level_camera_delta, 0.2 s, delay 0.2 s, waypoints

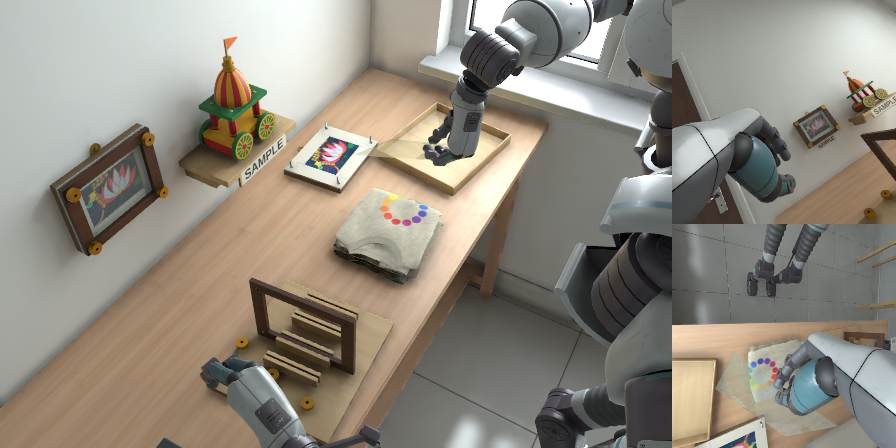R 205 864 1111, -45 69 57, 6 66 -75, 0, tips 22 50 153, 35 67 154, 6 66 155. L -171 864 517, -56 64 53, 46 77 -44, 24, tips 21 -35 153, 30 -80 155, 6 -80 155. Base. Camera 1112, -1 71 71, 100 1 0

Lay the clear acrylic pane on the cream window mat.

R483532591531475509500t502533484i495484492m501482490 L500500501500500500499t500500500m500500500 B500500500
